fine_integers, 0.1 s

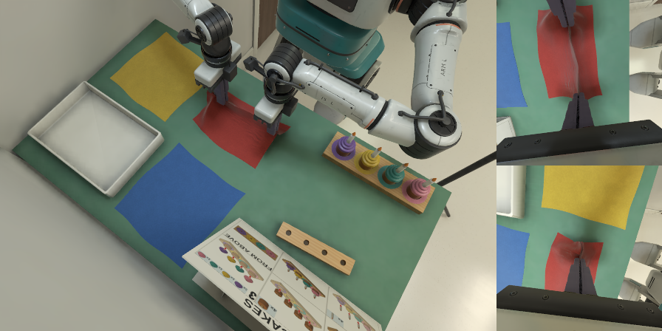R 413 -81 851, 1 0 -100, -99 -10 -1, 2. L 397 87 850, 0 0 -100, -99 -10 -1, 2. Base. Camera 749 289 1590, -28 -23 -93, -64 77 0
41327,-8130,85115,-23282,21023,-130,195,39706,8723,85008,-23261,21029,-22,198,0,0,0

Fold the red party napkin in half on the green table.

41431,-8125,87704,-23296,21035,-117,0,39830,8723,87702,-23267,21029,3,0,-9,0,0
